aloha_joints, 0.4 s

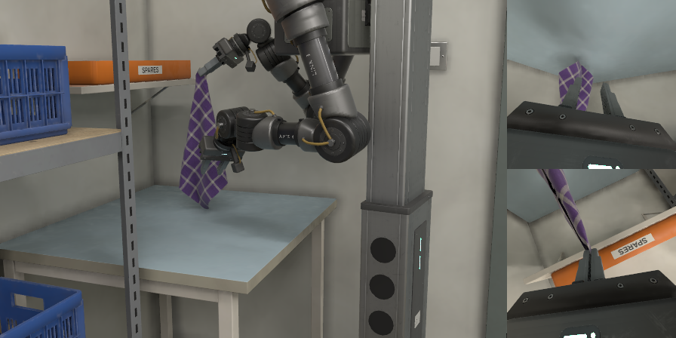R joints 20 7 -38 135 17 -94 22, 506 -65 1203, 75 34 -57, -23 94 25, 2. L joints -24 -7 -6 120 -24 -53 -17, 378 85 944, 62 -39 -68, 62 78 12, 36. Torso joints 945. Base. Camera -532 1389 1236, 50 -85 -18, -86 -51 -1
[-0.417, -0.123, -0.110, 2.101, -0.419, -0.932, -0.293, 0.33, 0.349, 0.117, -0.664, 2.363, 0.293, -1.638, 0.377, 0.02, 0.945, 0.000, 0.000, 0.000]

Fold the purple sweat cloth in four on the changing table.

[-0.417, -0.124, -0.110, 2.101, -0.418, -0.933, -0.295, 0.33, 0.356, 0.101, -0.648, 2.357, 0.261, -1.669, 0.696, 0.01, 0.945, 0.000, 0.000, 0.000]
